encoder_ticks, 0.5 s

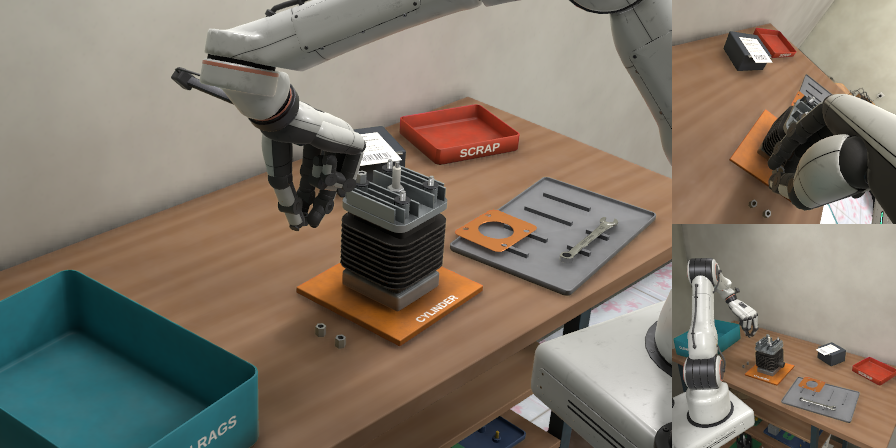R joints -51 28 89 -63 102 97, 494 340 181, 0 0 -100, 36 -93 0, 0, tips 21 56 176, 34 79 178, 9 77 178, -15 61 80, -31 59 72. Torso joints 508. Base. Camera -661 964 904, 75 -44 -49, -49 -87 2
1466,2362,3062,1328,3210,3154,0,21,56,176,34,79,178,9,77,178,-15,61,80,-31,59,72,508,0,0,2048

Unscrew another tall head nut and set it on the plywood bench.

1479,2497,3048,1405,3126,3326,0,22,66,173,33,73,176,9,73,176,-15,62,80,-31,59,72,508,0,0,2048
